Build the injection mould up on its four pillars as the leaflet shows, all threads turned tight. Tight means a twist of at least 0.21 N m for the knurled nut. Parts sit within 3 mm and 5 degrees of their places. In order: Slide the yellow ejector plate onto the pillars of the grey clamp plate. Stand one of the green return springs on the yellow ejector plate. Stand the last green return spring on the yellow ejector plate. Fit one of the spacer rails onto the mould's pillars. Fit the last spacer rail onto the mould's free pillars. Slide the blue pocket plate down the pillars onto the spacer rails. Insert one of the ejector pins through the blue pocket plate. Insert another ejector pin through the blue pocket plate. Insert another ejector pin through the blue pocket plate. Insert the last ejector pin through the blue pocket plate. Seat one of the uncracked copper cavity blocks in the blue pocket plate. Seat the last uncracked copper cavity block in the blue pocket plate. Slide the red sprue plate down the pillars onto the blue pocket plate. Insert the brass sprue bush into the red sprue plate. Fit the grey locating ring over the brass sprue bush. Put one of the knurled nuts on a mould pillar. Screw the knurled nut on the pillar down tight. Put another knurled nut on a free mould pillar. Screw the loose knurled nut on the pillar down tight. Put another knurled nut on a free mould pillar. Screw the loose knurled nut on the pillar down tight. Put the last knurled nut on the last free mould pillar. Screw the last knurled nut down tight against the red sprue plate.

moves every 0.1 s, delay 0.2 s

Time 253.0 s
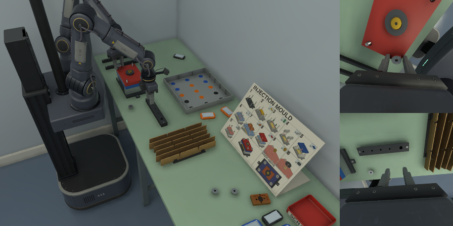C542 R475729522500600500541500409036e414620517 L423739613500600500442500419037e375623637

L499500500500442500500
L499500500500442500500
L499499500500441500500
L499499500500443500500
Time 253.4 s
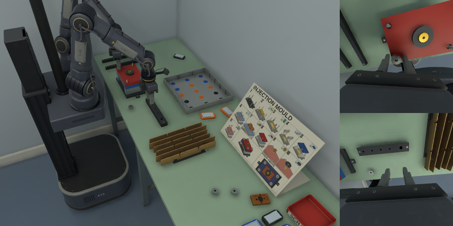C542 R475729522500600500541500409036e414620517 L423739613500600500523500403037e374621632

L499499500500442500500
L499500500500441500500
L499500499500441500500e499498479
L499500500500443500500
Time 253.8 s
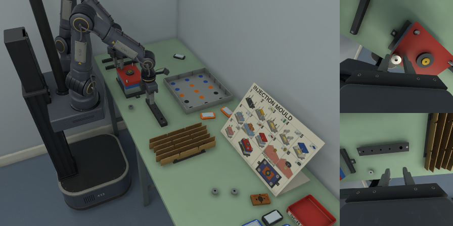C542 R475729522500600500541500409036e414620517 L423739613500600501588500452037e374620625

L499499500500442499500
L499499500500442500500
L499500500500454500463
L499500500500477500500
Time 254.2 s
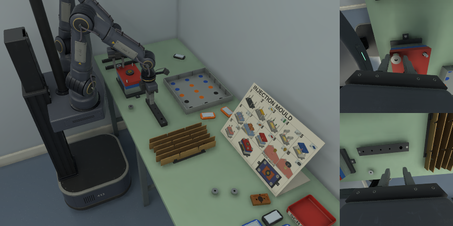C542 R475729522500600500541500409036e414620517 L423739613500600500594500534037e373620617

hold
hold
hold
hold
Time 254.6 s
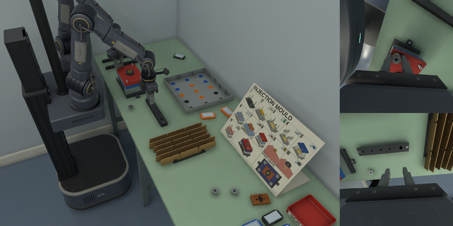C542 R475729522500600500541500409036e414620517 L423739613500600500571500570027e373620612

L499499500500513500500
L499499500500535500500
L499499501500551499500
L499499501500558499500
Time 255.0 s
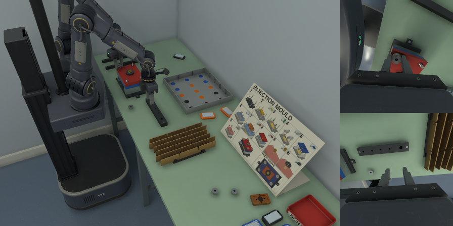C542 R475729522500600500541500409036e414620517 L423739613500600500580500560026e373620613

L499499501500559500500
L499499501500558500500
L500499501500559500500
L500499501500559500500
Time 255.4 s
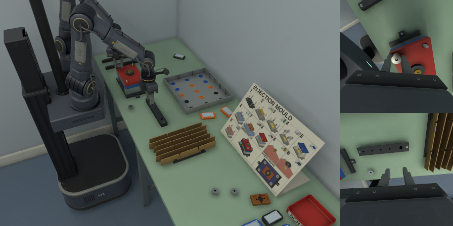C542 R475729522500600500541500409036e414620517 L422739613500600500598500482026e373620621

L500499500500559499500
L500499500500558499500
L499499500500559500500
L499499500500559500500
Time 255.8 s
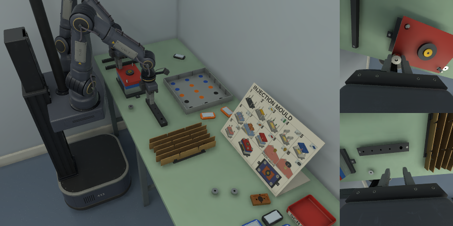C542 R475729522500600500541500409036e414620517 L422739613500600500551500414025e374621628

L499499500500558500500
L499499500500559500500
L499499500500559500500
L499499500500559500500
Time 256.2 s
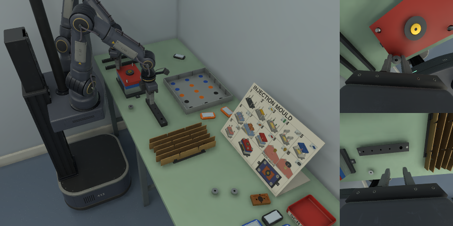C542 R475729522500600500541500409036e414620517 L422739613500600500470500405025e375622634

L499499500500558500500
L499499500500558500500
L499499500500559500500
L499499500500559500500
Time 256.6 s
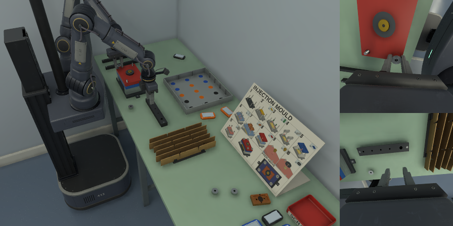C542 R475729522500600500541500409036e414620517 L422739613500600500409500459025e375624640

L499499500500559500500
L499500500500559500500
L499500500500559500500
L499500500500558500500
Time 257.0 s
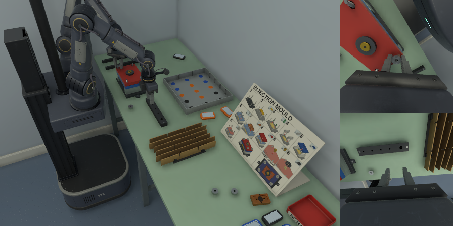C542 R475729522500600500541500409036e414620517 L422739613500600500409500541025e376626645

L499500500500559500500
L499500500500558500500
L500499500500546500500
L500499500500523500500
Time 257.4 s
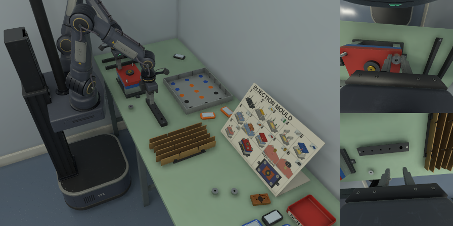C542 R475729522500600500541500409036e414620517 L422739613500600500471500596025e377628650

hold
hold
L500499500500500500512
hold
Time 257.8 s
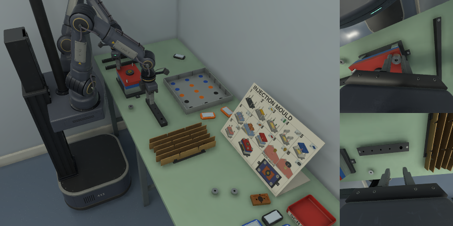C542 R475729522500600500541500409036e414620517 L422739613500600500502500600025e378630653

hold
hold
hold
L498500500
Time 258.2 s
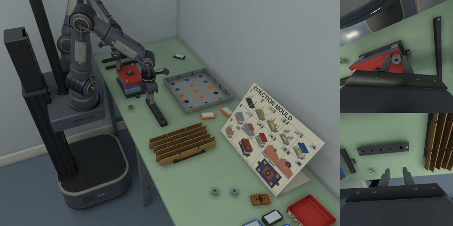C542 R475729522500600500541500409036e414620517 L423739613500600500502500600037e378630653

L498500500500495500500
L499500500500476500500
L499499500500455500500
L499499499500445500500
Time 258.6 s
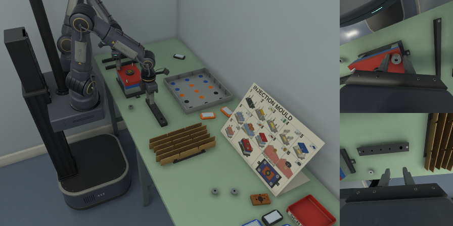C542 R475729522500600500541500409036e414620517 L422739613500600500495500600037e378630653

L499499499500441500500
L499500500500441500500
L499500500500442500500
L499499500500442500500
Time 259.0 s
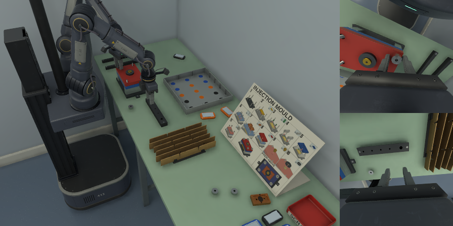C542 R475729522500600500541500409036e414620517 L423739613500600500426500567037e377628648

L499499500500441500500e498493484
L499499500500441500500
L499500500500442500500
L499500500500442500500
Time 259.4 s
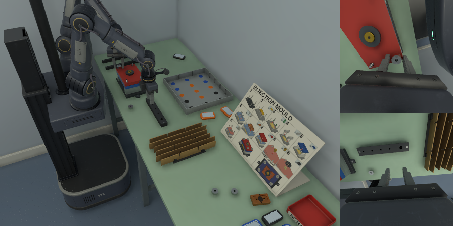C542 R475729522500600500541500409036e414620517 L423739613500600500401500489037e376625643

L499500500500441500500
L499499500500441500500
L499499500500442500500
L499499500500442500500
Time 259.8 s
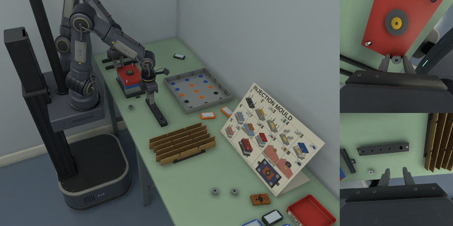C542 R475729522500600500541500409036e414620517 L423739613500600500443500418037e375623637

L499500500500443501500
L499500500500443501500
L499500500500442500500
L499499500500441499500
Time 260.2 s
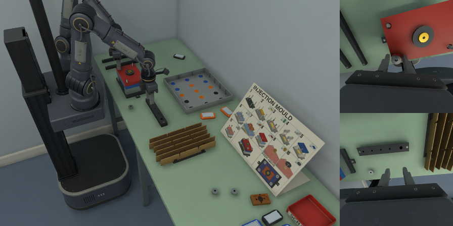C542 R475729522500600500541500409036e414620517 L423739613500600500522500403037e375622632

L499499500500441500500
L499500500500442500500
L499500500500441500500
L498500500500442500500
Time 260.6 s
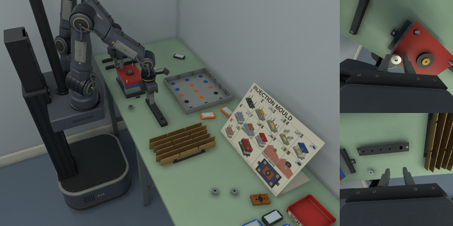C542 R475729522500600500541500409036e414620517 L423739613500600500588500453037e374620626

L499499500500442500500
L499499500500441500500
L499499500500446500463
L499500500500465500500
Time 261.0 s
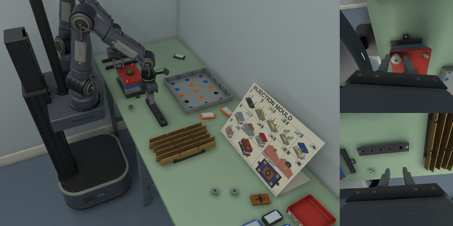C542 R475729522500600500541500409036e414620517 L423739613500600500594500535037e373620618

hold
hold
hold
hold
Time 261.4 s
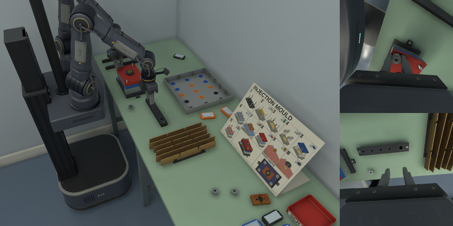C542 R475729522500600500541500409036e414620517 L422739613500600500571500570025e373620613

L499499500500504499500
L499499500500523499500
L499499500500545500500
L499499500500556500500
L499499500500557499500
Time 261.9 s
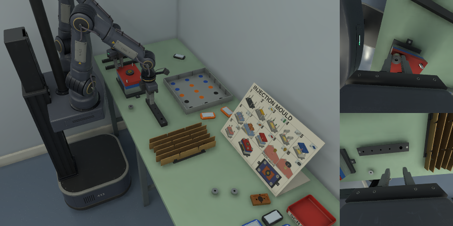C542 R475729522500600500541500409036e415620517 L422739613500600500580500560025e373620614

L499499500500558499500
L499499500500558500500
L500499500500558500500
L500499500500559499500
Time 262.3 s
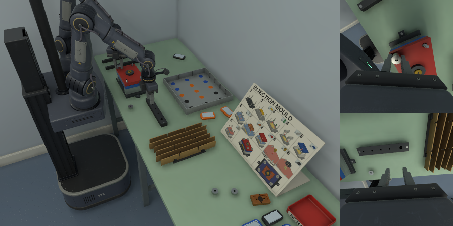C542 R475729522500600500541500409036e414620517 L422739613500600500598500481025e374620622

L500499500500559500500
L500499500500559500500
L500499500499559500500
L500499500499559500500
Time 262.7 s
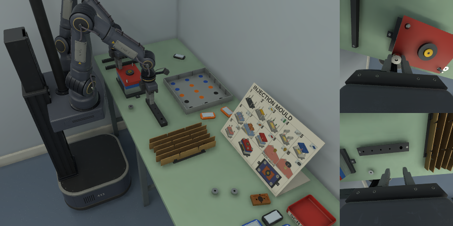C542 R475729522500600500541500409036e414620517 L422739613500600501552501415025e375621629

L500499500499559499500
L500499500499558499500
L500499500500558500500
L500499499500558500500
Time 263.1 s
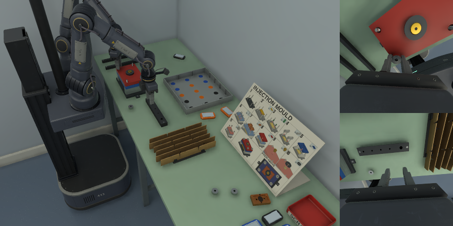C542 R475729522500600500541500409036e414620517 L422739613500600500470500405025e375623636

L500499499500558500500
L500499499499558500500
L500499499499558500500
L500499499500559500500
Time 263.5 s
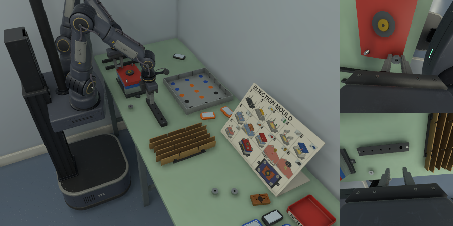C542 R475729522500600500541500409036e414620517 L422740613500600501409500459025e376624641

L499499499500559500500
L499499499500559500500
L499499499500558500500
L499499499500558500500e502505510
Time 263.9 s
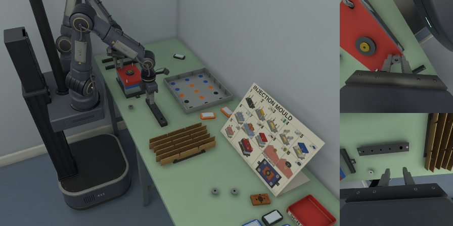C542 R475729522500600500541500409036e414620517 L422740613500600500409500542025e377626646

L499499500500558500500
L499499500500554500500
L499499500500534500500
L499499500500514500500
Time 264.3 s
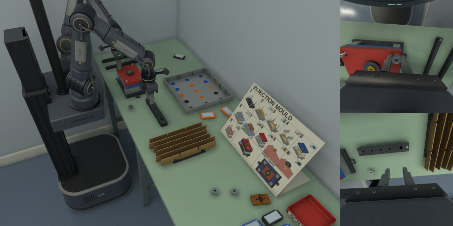C542 R475729522500600500541500409036e414620517 L423740613500600500471500596025e378629651

hold
hold
L499499500500500500512
hold
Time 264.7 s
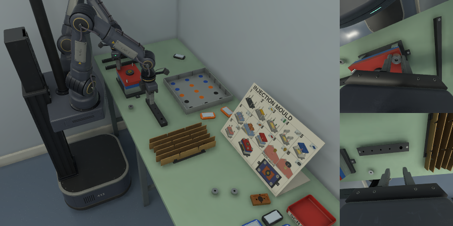C542 R475729522500600500541500409036e414620517 L423740613500600500502500600025e378630653

hold
hold
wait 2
L499500500500496500500
L499500500500476500500
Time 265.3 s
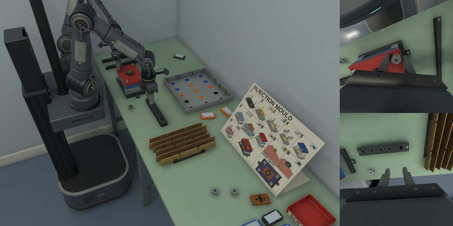C542 R475729522500600500541500409036e414620517 L423740613500600500502500600037e378630653

L499500500500455500500
L499499500500443500500
L499499500500441500500
L499499499500442500500
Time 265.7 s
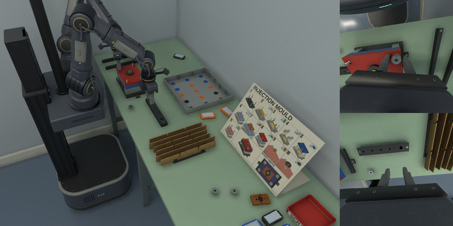C542 R475729522500600500541500409036e414620517 L423740613500600500470500595037e378629651

L499500499500442500500
L499500500500441500500
L499499500500442500500
L499499500500442500500
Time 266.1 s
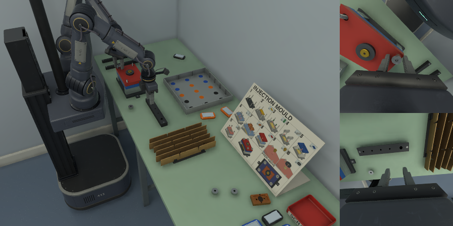C542 R475729522500600500541500409036e414620517 L423740613500600500408500540037e377626646

L499499500500442500500
L499500500500442500500
L499500500500442500500
L498500500500442500500
